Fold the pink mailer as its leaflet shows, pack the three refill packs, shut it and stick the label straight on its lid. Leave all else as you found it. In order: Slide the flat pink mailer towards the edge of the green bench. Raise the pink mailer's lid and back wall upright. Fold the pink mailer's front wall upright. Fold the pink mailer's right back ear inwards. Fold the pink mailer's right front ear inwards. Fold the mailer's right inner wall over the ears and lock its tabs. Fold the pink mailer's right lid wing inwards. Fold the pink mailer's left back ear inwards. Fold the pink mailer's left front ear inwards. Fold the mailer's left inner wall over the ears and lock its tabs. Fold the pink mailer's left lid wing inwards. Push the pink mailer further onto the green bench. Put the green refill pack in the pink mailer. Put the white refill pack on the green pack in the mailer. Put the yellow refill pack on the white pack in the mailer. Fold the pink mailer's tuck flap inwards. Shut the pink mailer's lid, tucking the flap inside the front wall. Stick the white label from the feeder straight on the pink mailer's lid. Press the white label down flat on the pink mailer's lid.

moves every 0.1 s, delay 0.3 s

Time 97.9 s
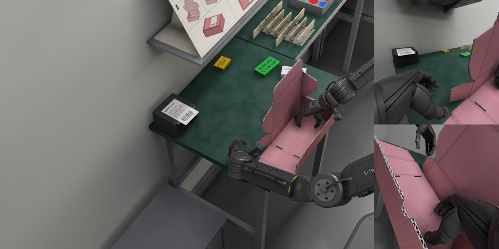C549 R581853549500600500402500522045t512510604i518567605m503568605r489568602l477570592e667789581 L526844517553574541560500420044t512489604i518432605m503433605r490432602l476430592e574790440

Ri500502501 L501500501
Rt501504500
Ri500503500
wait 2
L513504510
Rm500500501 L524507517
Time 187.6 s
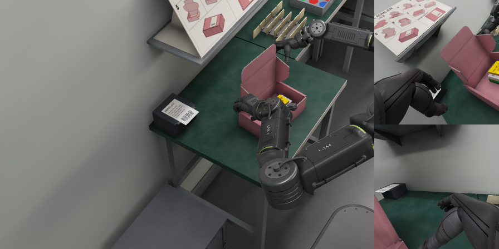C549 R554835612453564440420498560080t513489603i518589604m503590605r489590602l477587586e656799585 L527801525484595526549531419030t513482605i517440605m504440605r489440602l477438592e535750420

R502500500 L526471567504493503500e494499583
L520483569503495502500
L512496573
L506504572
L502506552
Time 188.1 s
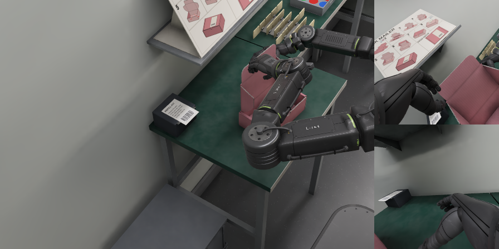C549 R546837610449557436420496560080t513489603i518589604m503590605r489590602l477587586e647799582 L539785552477592531555539426024t513478604i517442606m504441606r489440602l477439592e528752452

L501504526501500501500
R501498498
hold
hold
hold
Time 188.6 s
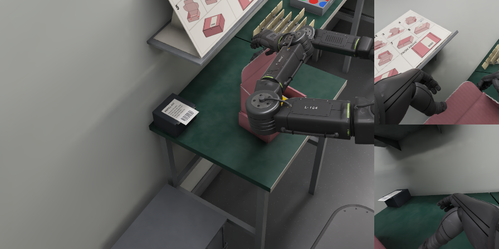C549 R546837610449557436420496560080t513489603i518589604m503590605r489590602l477587586e647799582 L542785578476592532556540427026t513480605i517441606m504441606r489441602l477439592e532754478

hold
R500499499 L499500499e499497499
hold
hold
hold
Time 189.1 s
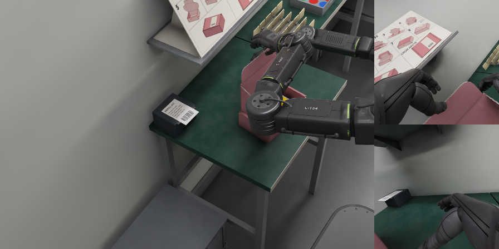C549 R546837610449557436420496560080t513489603i518589604m503590605r489590602l477587586e647799582 L542785578475591532556541428026t513480605i517441606m504441606r489441602l477439592e533754478

L500499499
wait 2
R495506488 L499504500t500494500i500507500m500506500r500505500l500505500
R489512478 L497510502
R486514471 L497514502i500507499m500506499r500505500l500505500
R486510472 L497514501t500495499i500507499m500506499r500505500l500505500
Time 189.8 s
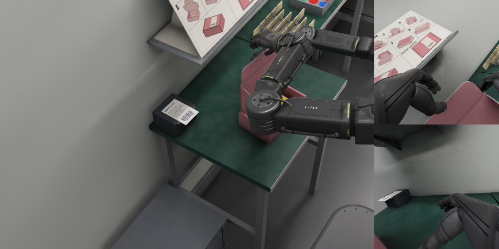C549 R546837610449557436420496560080t513489603i518589604m503590605r489590602l477587586e647799582 L541785578475591532556541428026t513480605i517441606m504441606r489441602l477439592e532753478

R489505474 L499515500t500495500i500506500m500506500r500505500l500505500
R492502477 L500515499m500505500r500505500l500506500
R495499482 L501512499t500496500i500505500m500505500r500505500l500506500
R497499488 L502509499t500495500i500505500m500506500r500505500l500506500
L501504499t500499500m500503500r500506500l500506500
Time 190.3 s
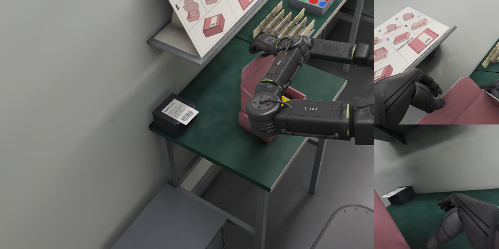C549 R541842600449557436420496560080t513489603i518589604m503590605r489590602l477587586e645801578 L540791579475591532556541428008t513472604i517452605m504450605r489448602l477447592e533756478

Lt501484494i499510496m500503498r500507500l500506500
R500499498t500499500 Lt504469483i499520490m500506495
Lt506460472i498524485m501509493l502503499
Rt500498499 Lt506462474i499522487r502508496l503504498
Lt506463474i499524486m500511494r502509496
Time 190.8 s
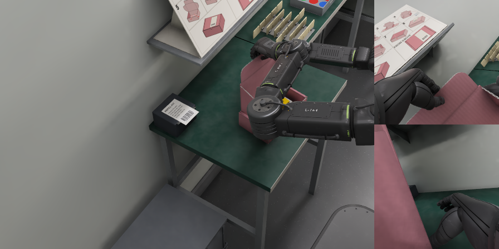C549 R539842595449557436420496560080t513491603i518589604m503590605r489590602l477587586e645802576 L540794579475591533556541428001t513469605i517455606m504456605r489457602l476456592e534759478

Rt501498499 Lt505464475i498525486l501503499
Rt501498499 Lt504464475
hold
Li498527485m501509495l500501500
hold
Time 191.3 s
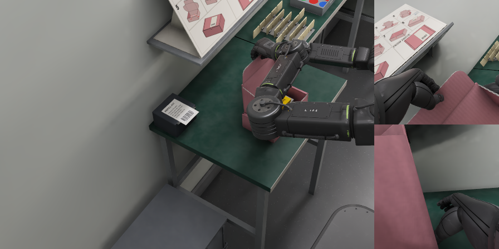C549 R539842595449557436420496560080t512490603i518589604m503590605r489590602l477587586e645802576 L540794579475591532556540428000t515465603i517455605m504457604r489460602l477458592e534759478

Rt501497499
L501499499
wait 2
Le502507500
Rt501497499 L501499500e507524498
Rt501495498 Lt503464475l499501500e513540497
Rt501494497 L501499499e519550496
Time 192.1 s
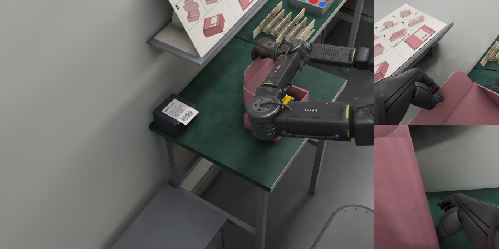C549 R539842595449557436420496560080t512490603i518589604m503590605r489590602l477587586e645802576 L540794579476591532556540428000t515465603i517455606m502458604r489461602l477459592e534759478

Rt501494497 Le525552498
Rt501495498 Lt502464475i498527484l501502499e529551500
Rt501497499 Le532548502
Rt501498499 Le525534502
Rt501499499 L500500499
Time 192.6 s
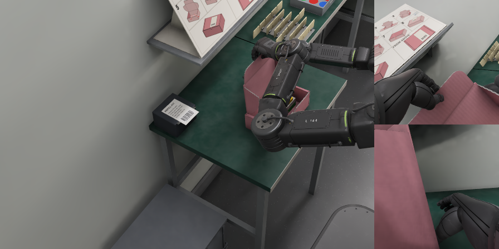C549 R539842595449557436420496560080t513487602i518589604m503590605r489590602l477587586e645803576 L541794579476592532556540427000t515466603i517455606m502458604r489461602l476459592e539773477

R501499499
Rt501499499
hold
hold
Rt500498499 L504500495508499507500t502464476m502507496
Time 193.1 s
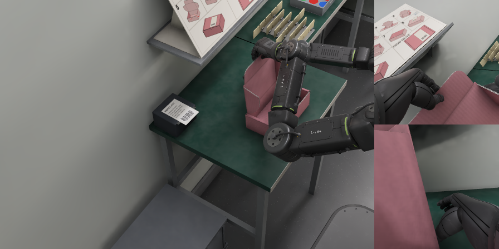C549 R539842595449557436420496560080t513487601i518589604m503590605r489590602l477587586e645802576 L540794579476592532556540427000t514466603i517455606m502458604r489461602l476460591e547786477

L508502490516498513500
L512503486523498518500
L514505484525498520500
L515508483525499520500
Rt499497499 L516512483525499521500e526529469
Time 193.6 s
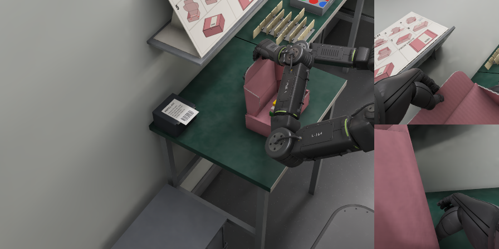C549 R539842595449557436420496560080t514488602i518589604m503590605r489590602l477587586e645802576 L542794578468585541553552433000t514466603i517455606m503458604r489461602l476460591e549789474

L516517483525499520500e527526472
L516522483524498520500t501464476m501507496r502506497e526522478
Rt498498498 L514526484522499518500
L512530487520499516500r503508496l502502499
L508532491518500513500
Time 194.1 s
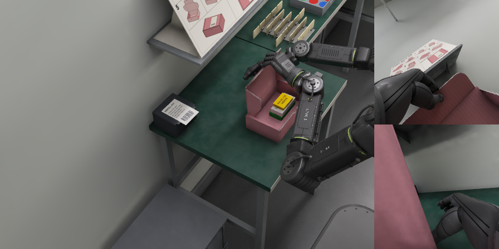C549 R539842595449557436420496560080t514488602i518589604m503590605r489590602l477587586e645802576 L547796572446553565534585459000t514465603i518455606m503457604r488460602l476459592e558801461

Rt499499500 L505531495515500511500m500507497r503511494
Rt500500501 L503522497510500507500
Rt501501502 L502512499i498524486r502511494
Rt501502502 L501505499
Rt501502502 Lt503461474i498522487m499506498l500500501
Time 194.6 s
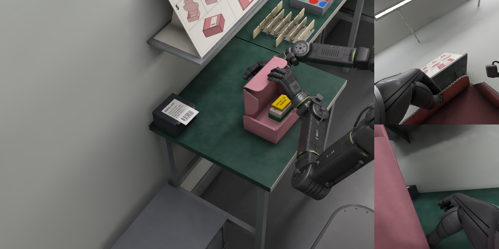C549 R539842595449557436420496560080t512487601i518589604m503590605r489590602l477587586e644802576 L551806568437522574513598483000t513467604i517458605m505457604r489458603l477460591e566806458

hold
L500500499500500500500t504461474r504512493l500501500
hold
hold
Lr500508495l499500500
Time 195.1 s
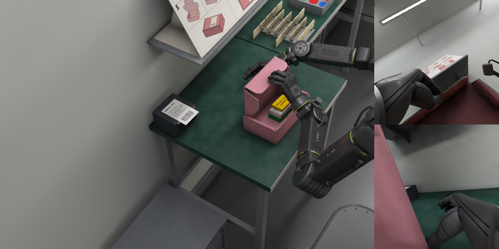C549 R539842595449557436420496560080t513489603i518589604m503590605r489590602l477587586e644802576 L552808568436518575511598486000t511468604i517458605m504457605r487458603l477460592e567806460

hold
L500499499500500500500
hold
L500500499
Lt505461474r501507496l500501499
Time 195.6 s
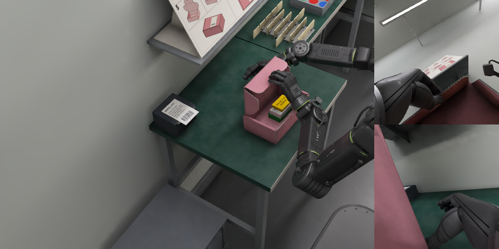C549 R539842595449557436420496560080t513489603i518589604m503590605r489590602l477587586e645802576 L552807568436517575510598486000t512468604i517458605m503457605r490458602l476460592e567806460

hold
Lt502476489i499513494m500503499r500504498
Lt500498500i500501500m500501500r500501500
Lt500501500i500499500m500499500r500499500l500499501
Lt500501500i501499500m500498500r500499500l500498501
Lt500501499i500498499r500498500l500497500
Lt500502499i500498499m500498499r500498500l500496500
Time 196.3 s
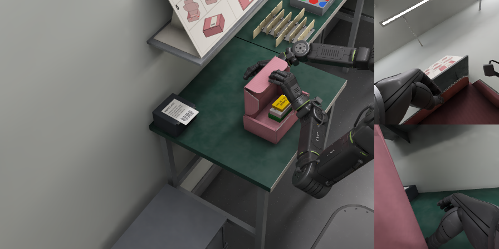C549 R539842595449557436420496560080t513489603i518589604m503590605r489590602l477587586e645802576 L552807568436517575510599486000t512469605i517457606m503457605r490458602l476460591e566806460

Lt500507500i500491500m500491500r500493500l500491500
Lt500511500i500484499m500488499r499481500l499484500
Lt500515500i500478498m501483499r500478498l500484500
Lt501517500i499475497m501479498r501478498l499481500
Lt501513500i500486500m501477498r500487499l501485500
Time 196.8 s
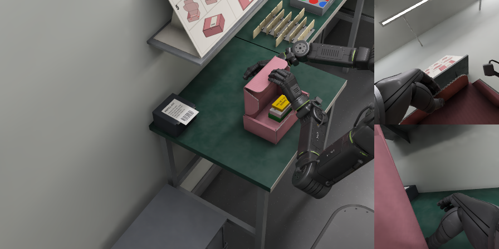C549 R539842595449557436420496560080t513489603i518589604m503590605r489590602l477587586e645802576 L552807568436517575510599486012t512474604i518449605m503449605r490451603l477452592e566806459

Li500496501m500490500r500495501l501486498
Lt500503500i501503502m499500502l501491498
Lm499505502l502494498
L501500499500500499500
L501502499499500497500
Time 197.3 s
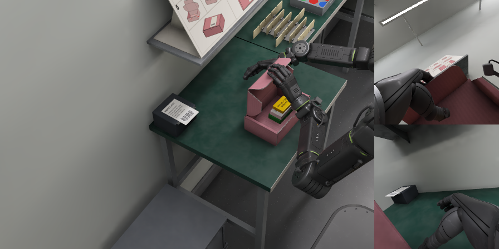C549 R539842595449557436420496560080t513489603i518589604m503590605r489590602l477587586e645802576 L551808568436517575510598486056t513492604i517425604m504423603r490426601l476427592e566806459

L505502496497499495500
L511499490495498494500l500501501
L518496484494496494500l500502501
L522493481494496494500l500504502
L521489483492496493500l499504501
